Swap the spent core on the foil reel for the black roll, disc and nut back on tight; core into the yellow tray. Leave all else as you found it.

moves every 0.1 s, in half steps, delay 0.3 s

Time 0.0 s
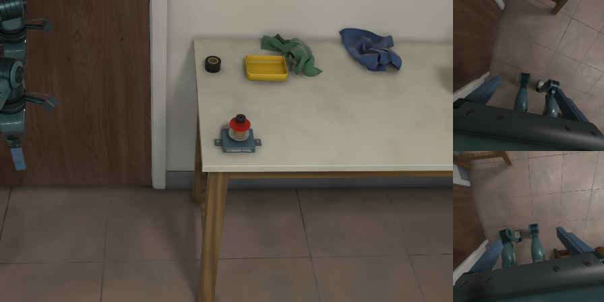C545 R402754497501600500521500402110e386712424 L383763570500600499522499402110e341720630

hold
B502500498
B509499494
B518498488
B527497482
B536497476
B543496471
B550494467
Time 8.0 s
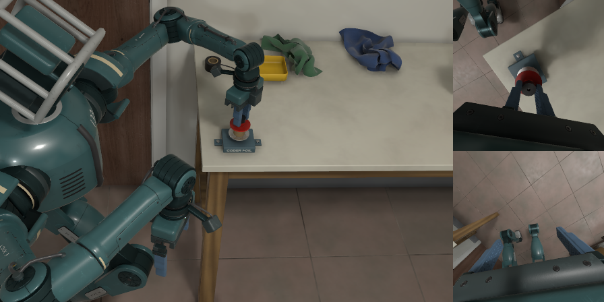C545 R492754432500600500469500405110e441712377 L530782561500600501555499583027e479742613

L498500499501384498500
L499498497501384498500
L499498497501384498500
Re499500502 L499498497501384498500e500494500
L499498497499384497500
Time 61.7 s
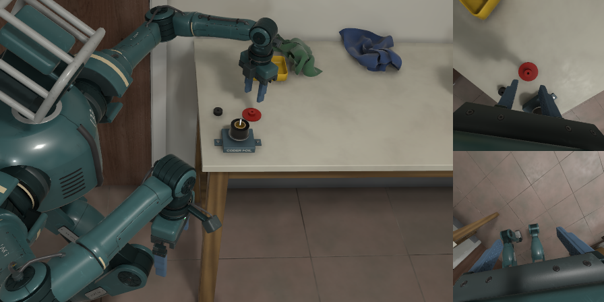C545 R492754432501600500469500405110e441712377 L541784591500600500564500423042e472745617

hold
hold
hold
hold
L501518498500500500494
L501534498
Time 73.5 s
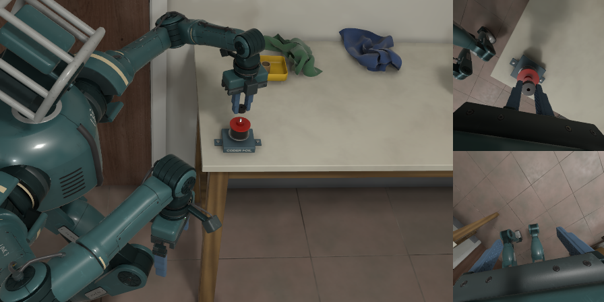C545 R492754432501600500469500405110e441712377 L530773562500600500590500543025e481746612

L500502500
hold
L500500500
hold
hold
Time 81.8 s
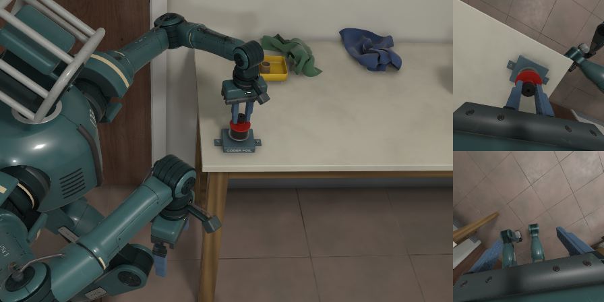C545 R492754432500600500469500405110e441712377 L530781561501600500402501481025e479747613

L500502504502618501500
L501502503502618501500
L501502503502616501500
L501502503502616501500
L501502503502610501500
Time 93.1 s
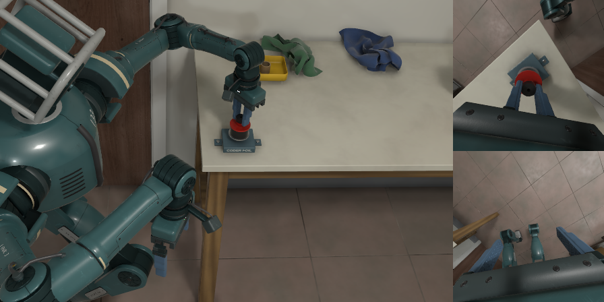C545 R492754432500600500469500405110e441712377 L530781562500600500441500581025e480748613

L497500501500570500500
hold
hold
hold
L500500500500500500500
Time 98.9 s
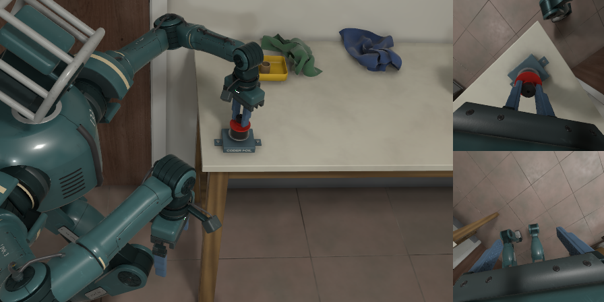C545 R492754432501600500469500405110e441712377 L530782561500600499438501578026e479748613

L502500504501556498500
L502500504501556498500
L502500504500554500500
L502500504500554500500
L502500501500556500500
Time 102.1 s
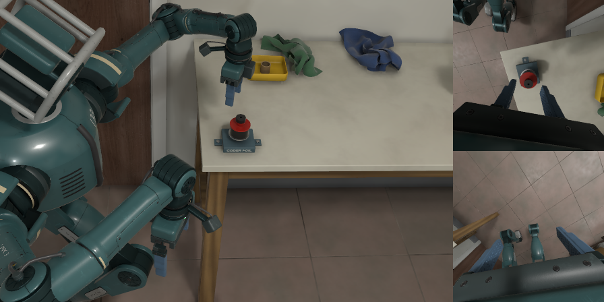C545 R492754432500600500469500405110e441712377 L522761563500600500534500594049e478739613

L469488505e479492508
L474490505e480492507
L479492504e484488504
L490494501
L497498501502500501500
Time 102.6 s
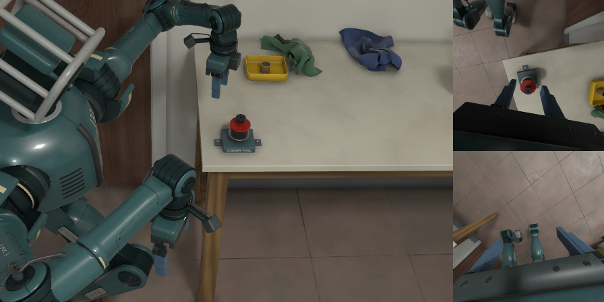C545 R492754432500600500469500405110e441712377 L513757563501600500533500594049e472736616

hold
hold
hold
hold
hold
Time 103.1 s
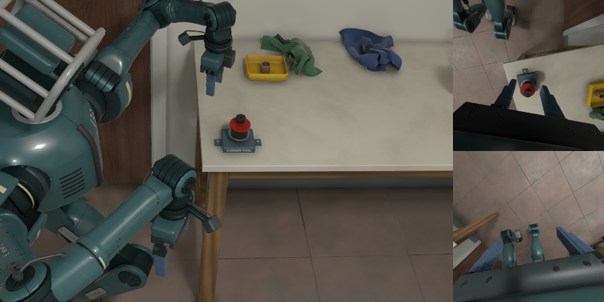C545 R492754432500600500469500405110e441712377 L510756564500600500533500594049e470734617

hold
hold
hold
hold
hold
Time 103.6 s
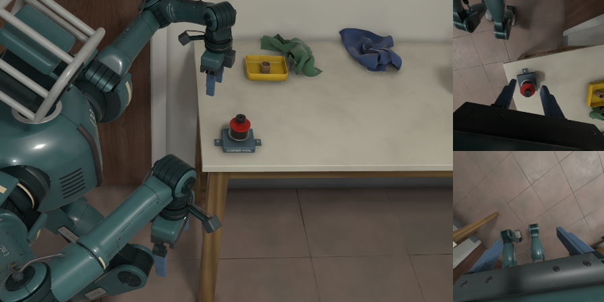C545 R492754432500600500469500405110e441712377 L510756564500600500533500594049e470734617

hold
hold
hold
hold
hold
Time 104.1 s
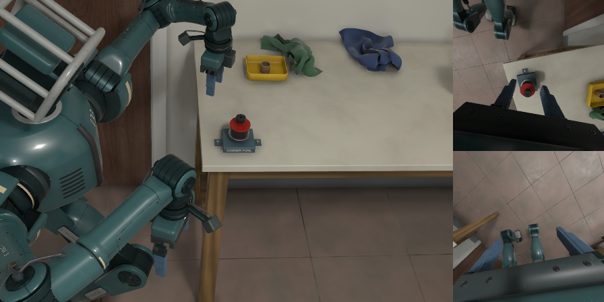C545 R492754432500600500469500405110e441712377 L510756564500600500533500594049e470734617

done
